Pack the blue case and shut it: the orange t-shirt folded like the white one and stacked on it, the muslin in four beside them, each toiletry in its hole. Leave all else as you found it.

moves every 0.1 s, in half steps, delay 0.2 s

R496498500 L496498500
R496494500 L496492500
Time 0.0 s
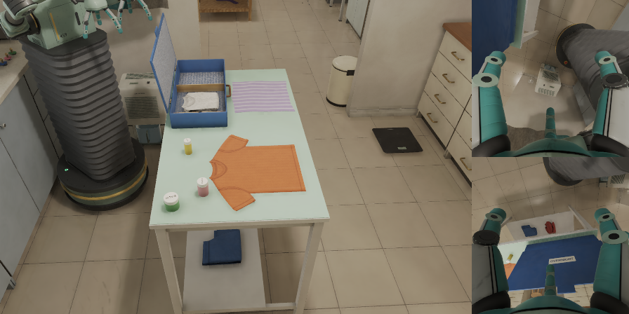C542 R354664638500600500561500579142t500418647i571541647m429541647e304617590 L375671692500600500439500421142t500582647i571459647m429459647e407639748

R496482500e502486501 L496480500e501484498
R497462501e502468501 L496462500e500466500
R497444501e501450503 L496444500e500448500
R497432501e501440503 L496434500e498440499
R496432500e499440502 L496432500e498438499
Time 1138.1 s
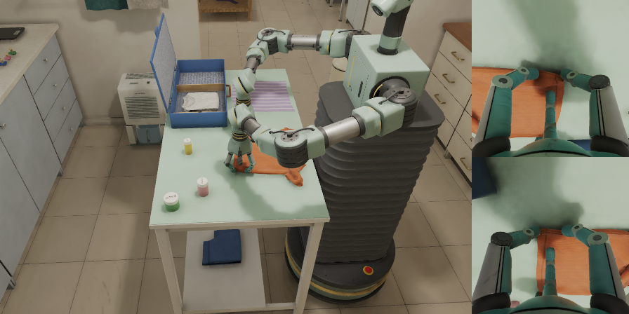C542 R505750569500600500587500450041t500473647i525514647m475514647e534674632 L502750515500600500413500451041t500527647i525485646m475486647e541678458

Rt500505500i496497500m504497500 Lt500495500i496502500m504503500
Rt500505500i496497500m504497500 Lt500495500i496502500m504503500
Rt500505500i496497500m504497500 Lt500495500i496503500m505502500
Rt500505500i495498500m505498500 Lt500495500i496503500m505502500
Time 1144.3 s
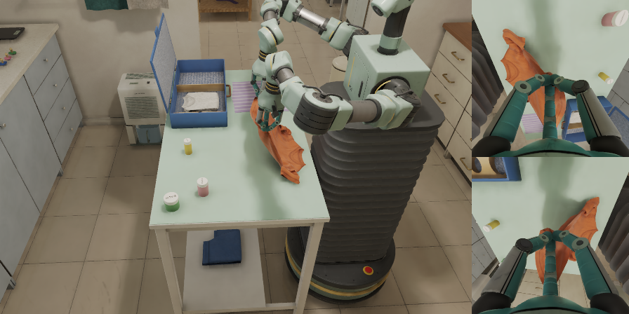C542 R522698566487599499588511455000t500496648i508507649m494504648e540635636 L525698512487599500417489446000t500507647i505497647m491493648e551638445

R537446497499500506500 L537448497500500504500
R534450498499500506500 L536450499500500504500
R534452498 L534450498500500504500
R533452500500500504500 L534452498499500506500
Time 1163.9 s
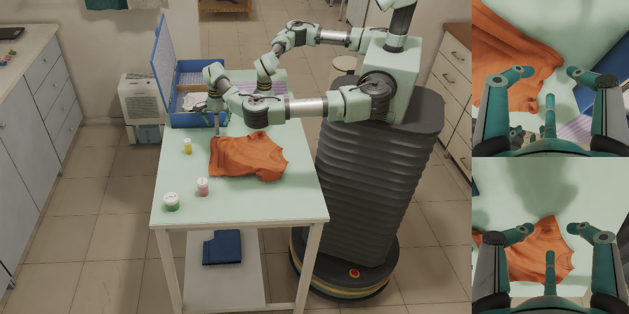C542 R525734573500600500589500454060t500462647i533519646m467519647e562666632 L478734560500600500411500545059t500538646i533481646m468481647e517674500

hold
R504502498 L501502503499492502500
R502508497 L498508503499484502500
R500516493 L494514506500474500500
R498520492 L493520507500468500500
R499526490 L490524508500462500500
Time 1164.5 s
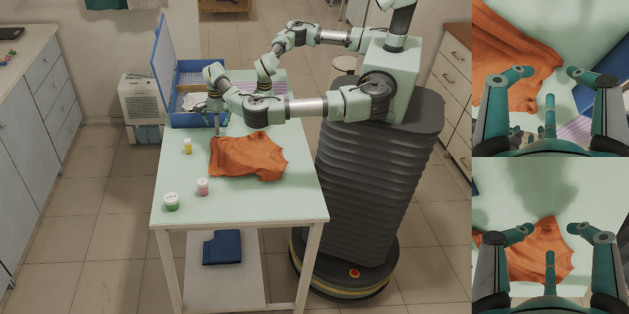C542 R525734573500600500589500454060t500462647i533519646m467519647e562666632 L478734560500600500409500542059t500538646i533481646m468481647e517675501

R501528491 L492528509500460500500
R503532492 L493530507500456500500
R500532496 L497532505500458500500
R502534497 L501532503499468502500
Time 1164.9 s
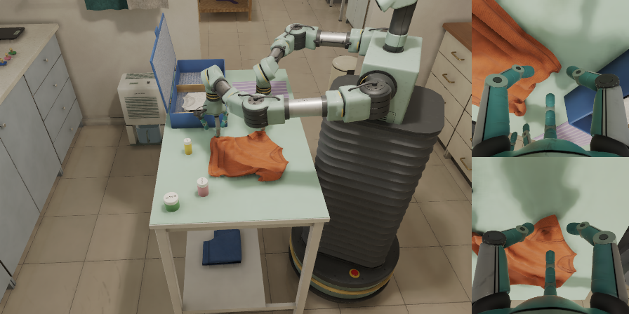C542 R525738572500600500589500454060t500462647i533519646m467519647e562670630 L476739561500600500403500524059t500538646i533481646m468481647e517676504

R503532499 L502532501
R504532500 L503530502500492500500
R503530502 L503528502
R502526501 L503526502
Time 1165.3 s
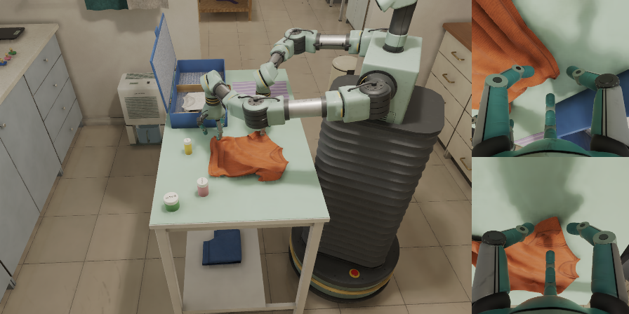C542 R524744571500600501589500454060t500462647i533519646m467519647e562674629 L475744562500600500400500505059t500538646i533481646m468481647e518679505

R502520501 L503520499
R503512499 L503512499
hold
hold
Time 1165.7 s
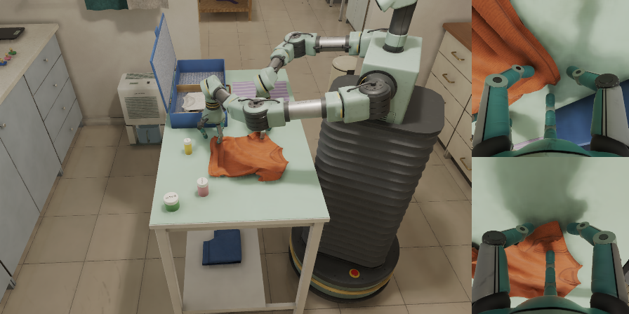C542 R525749571500600500589500454060t500462647i533519646m467519647e562678629 L475749562501600500400501503059t500538646i533481646m468481647e518682506

R503498502
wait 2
Rt500505500i496498500m504498500 Lt500496500i496502500m504503500
hold
Rt500505500i496498500m504498500 Lt500496500i496502500m504502500
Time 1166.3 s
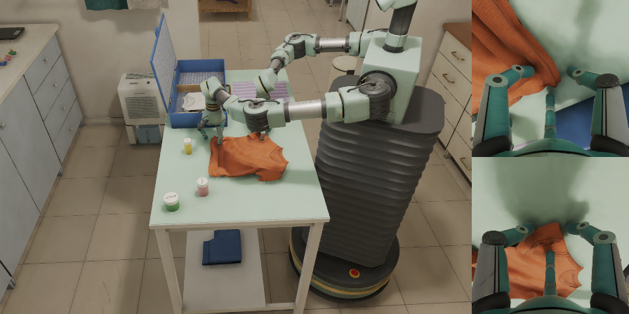C542 R525750571500600501589500454060t500462647i533519646m467519647e562678629 L475750562500600500400500503059t500538646i533481646m468481647e518682506

Rt500505500i496498500m504498500 Lt500496500i496502500m504502500
Rt500505500i496498500m504498500 Lt500496500i496502500m504502500
Rt500505500i496498500m504498500 Lt500496500i496502500m504502500
Rt500505500i496497500m504498500 Lt500496500i496502500m504502500
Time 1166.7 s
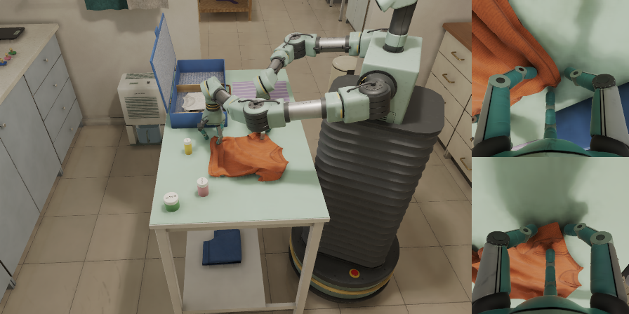C542 R525750571500600500589500454049t500468647i528517646m472516646e562678629 L475750562501600500400501503049t500533646i528484646m472484647e518682506

Rt500505500i496497500m504497500 Lt500496500i496502500m504502500
Rt500505500i496498500m504497500 Lt500496500i496502500m504502500
Rt500505500i496498500m504497500 Lt500496500i496502500m504503500
Rt500505500i496498500m504498500 Lt500496500i496502500m504503500
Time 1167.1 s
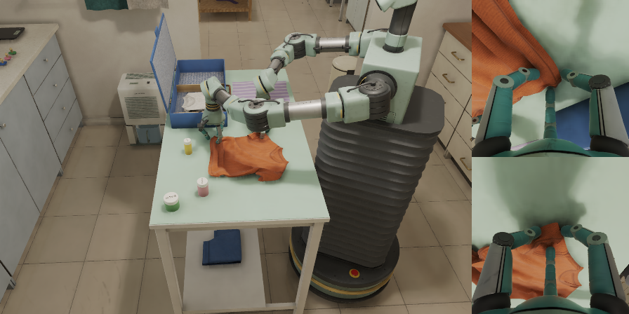C542 R525750571500600500589500454037t500475647i524514646m476514647e562678629 L475750562501600500400501503039t500527646i524486646m477486647e518682506

Rt500505500i496498500m504498500 Lt500496500i496503500m504503500
Rt500505500i496498500m504498500 Lt500496500i496503500m504502500
Rt500505500i496497500m504498500 Lt500496500i496503500m504502500
Rt500505500i496497500m504498500 Lt500496500i496502500m505502500
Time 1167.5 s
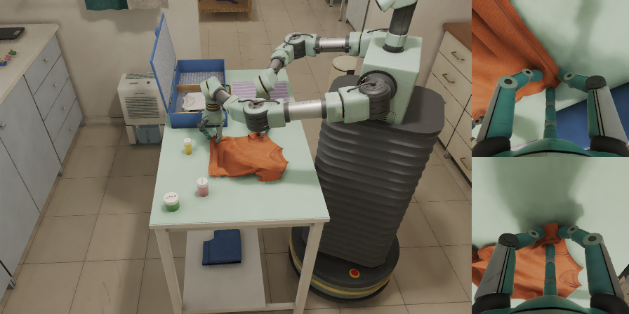C542 R525750571500600500589500454026t500481647i519511646m481511647e562678629 L475750562500600500400500503028t500522646i519489646m481490647e518682506

Rt500506500i496497500m504497500 Lt500496500i496502500m504502500
Rt500506500i496498500m504497500 Lt500496500i496502500m505503500
Rt500506500i496498500m505497500 Lt500496500i496503500m505503500
Rt500506500i496498500m505497500 Lt500496500i496503500m505503500
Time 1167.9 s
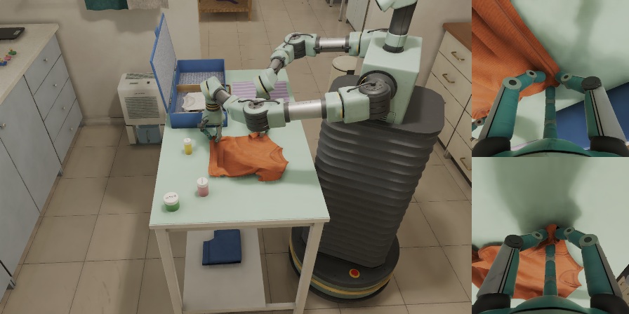C542 R525750571500600500589500454015t500487647i515508647m485509647e562678629 L475750562500600500400500503018t500517646i515491647m486492647e518682506

Rt500506500i495497500m505497500 Lt500496501i495503500m505503500
Rt500507499i495497500m506497499 Lt500496501i495502500m505503500
Rt500504498i494496499m507496498 Lt500495500i495503500m505503500
Rt500503498i493496499m505497499 Lt500494499i494503499m506504499
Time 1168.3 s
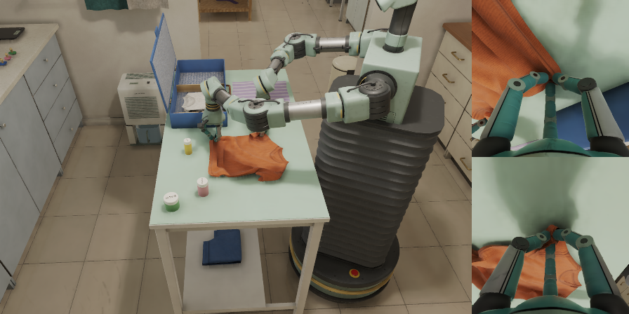C542 R525750571500600500589500454006t500493648i511507647m489506648e562678629 L475750562500600500400500503007t500512647i510494647m492495647e518682506

Rt500506497i495497497m505497497 Lt500493499i493504499m507504498
Rt500510496i492495495m509495495 Lt500496499i494503498m504502498
Rt500514494i488492492m513492492 Lt500493496i491505495m510506494
Lt500489495i486508492m515509492
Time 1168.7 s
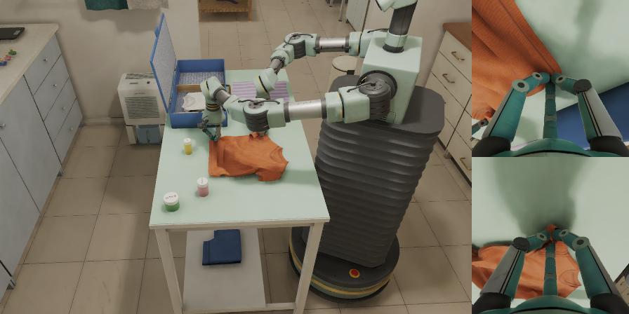C542 R525750571500600500589500454004t500493649i510506648m490506648e562678629 L475750562500600500400500503003t500510649i509495649m493496649e518682506

Lt500487494i485509491m517510491
Ri488491492m513491492 Li485508491
Rt500512493 Lm516509490
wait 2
R503488499 L503488499
R504478498 L504478498
R502470497 L504468498
R502468497 L505466496
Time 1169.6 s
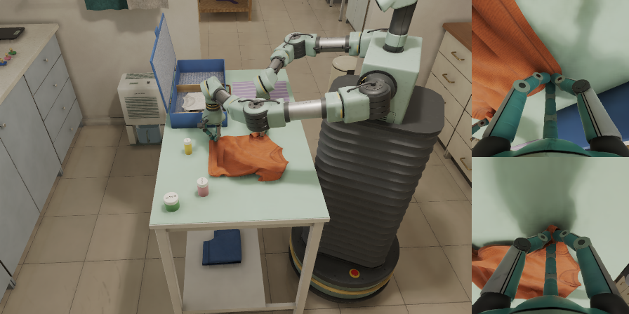C542 R525749571500600500589500454003t500494648i509507648m491507648e562678629 L475750562501600500400501503002t500509649i509496649m493496649e518682506

R502466497 L505464496
R504468498 L504466498
R504476498500498500500
L503486499
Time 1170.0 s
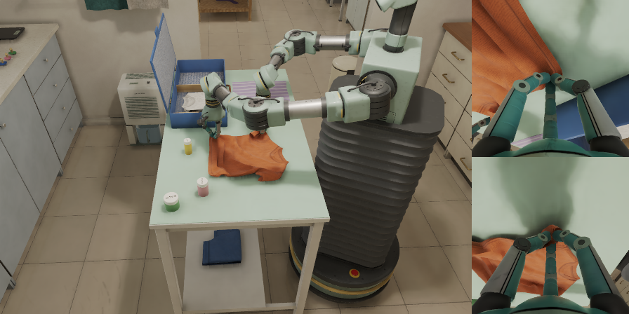C542 R525745570500600500589500454003t500494648i509507648m491507648e562675629 L475745561500600500400500503002t500509648i509496649m493496649e518680505

hold
hold
R502496501
hold
hold
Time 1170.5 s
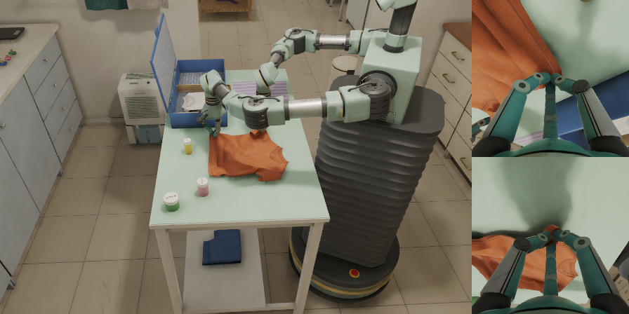C542 R525743570500600500589500455003t500494648i509507648m491507648e562673629 L475743561501600500400501503002t500509648i509496649m493496649e518678504

L504496500
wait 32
R505488496 L505488496
R508478491499500502500 L505478492501502503500
R510468485499498502500 L505470489
R511462483 L506466487
R512458481499498502500 L507462485
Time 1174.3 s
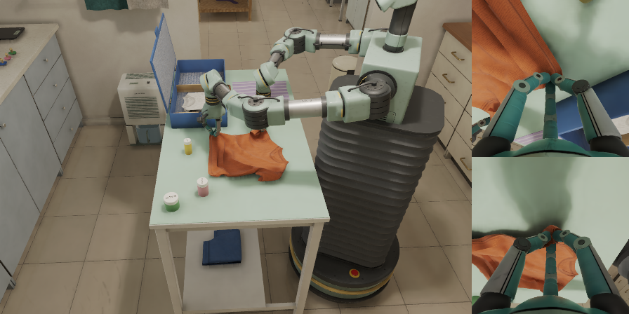C542 R525742569500600500589500455003t500494648i509507648m491507648e561672628 L475742560500600500400500503002t500509648i509496649m493496649e517678503

R513456480 L507460485500502500500
R513452480499498502500 L506456483502502501500
R514450478499498502500 L507452485502504501500
R513446480501496503500 L506450483
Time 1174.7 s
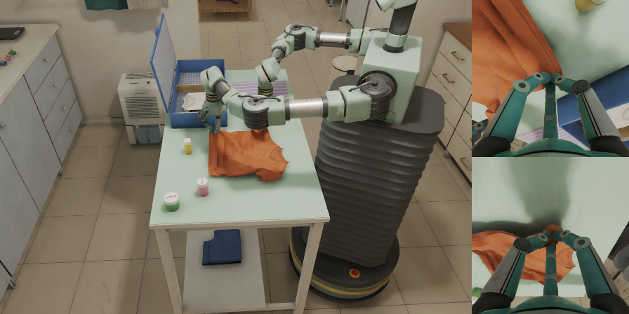C542 R526736566499600500590501456003t500494648i509507648m491507648e561667627 L475736558499600500400499504002t500509648i509496649m493496649e517675500

R513444480 L507446485501504503500
R513440482 L507444488
R515438483499498502500 L507442488501504503500
R515436488499496502500 L508440491
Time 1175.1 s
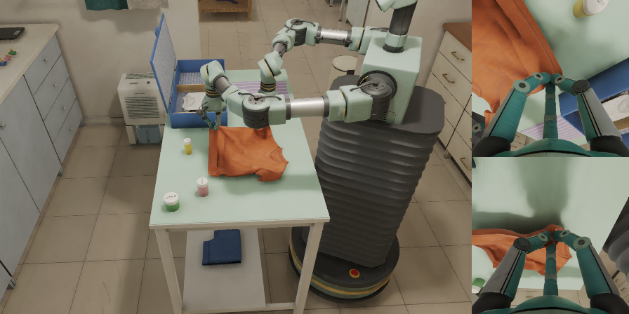C542 R528727563498600500590502457003t500494648i509507648m491507648e560661625 L476729555499600501400498506002t500509648i509496649m493496649e517671496

R514434492499496502500 L508438495502504501500
R515432498501496503500 L508436498501504503500
R514428500500498504500 L507434500502504504500
R515426502500498504500 L508432503504504505500e502458497
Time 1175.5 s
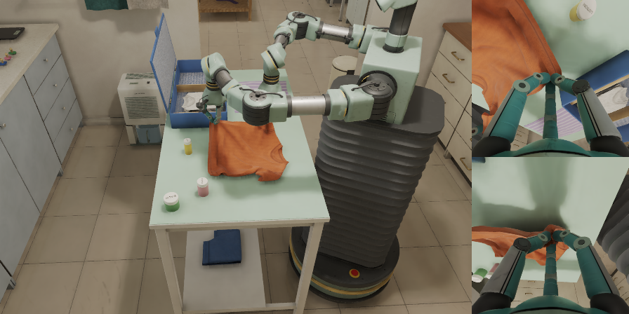C542 R530718560497600500591503459003t500494648i509507648m491507648e561653624 L477720553497600502400497508002t500509648i508496649m493496649e517665493

R515424502500498504500 L510430504504504505500e503460495
R515424502500498504500e511456505 L510428506504504505500e504460500
R515422502500498504500 L510428506504504505500
R515424502500498504500 L510430506504504505500
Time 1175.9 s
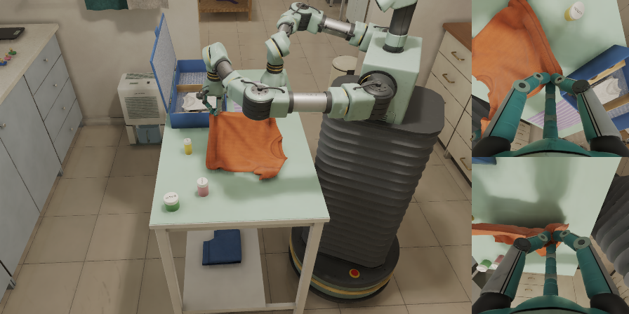C542 R531706560495600499592505460003t500494648i509507648m491507648e562644625 L477709554495600504401495510002t500509648i508496649m493496649e517659491

R515424502500498504500 L510430506503504507500
R515426502 L509430508503504507500
R515428502500498504500 L509432508503506507500
R513430501 L508434510504506505500
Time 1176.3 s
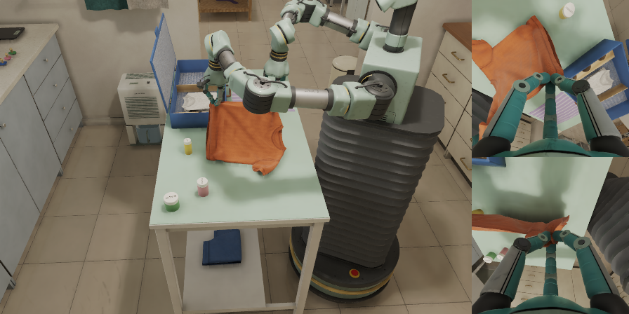C542 R533694560492600499592507461003t500494648i509507648m491507648e565636625 L478698554492599506401491512001t500509648i508496649m493496649e518652491

R512432503500498504500 L508436510504504505500
R511436505500498504500 L509440512504504505500
R512440507500498504500 L509442512504504505500
R513442510500500504500 L508446514504504505500
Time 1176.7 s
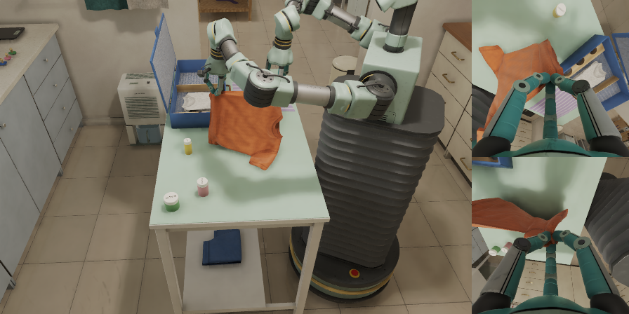C542 R535683560490599499592509462003t500494648i509507648m491507648e568628625 L479688556489599509402488515001t500509648i508496649m493496649e519647491

R511444512498500503500 L507446516504504505500
R509448515499500506500 L507450516504502505500
R509452515 L507452516504502505500
R509454515500500504500 L507456516504502505500
